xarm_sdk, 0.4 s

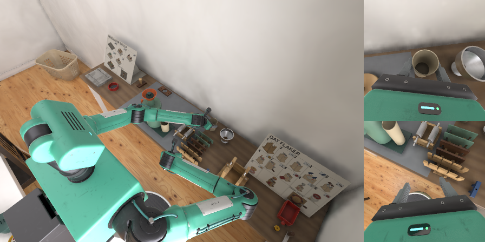R 424 1 151, 44 31 -84, 58 -81 0, 80. L 818 -10 68, 69 -24 -68, -33 -94 0, 56. Base. Camera 115 -367 1158, 42 40 -81, 67 -74 -1
right.set_servo_cartesian([424.3, 0.5, 150.6, 179.9, -32.8, 35.6])
right.set_gripper_position(616)
left.set_servo_cartesian([818.3, -10.5, 67.8, -179.9, -47.4, -19.4])
left.set_gripper_position(435)
base.move(0.0, 0.0, 0.0)

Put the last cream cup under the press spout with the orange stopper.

right.set_servo_cartesian([424.2, 0.6, 150.6, 179.8, -32.8, 35.6])
left.set_servo_cartesian([816.8, -10.0, 103.8, -179.9, -47.3, -19.7])
left.set_gripper_position(359)
base.move(0.1, -0.1, 0.0)
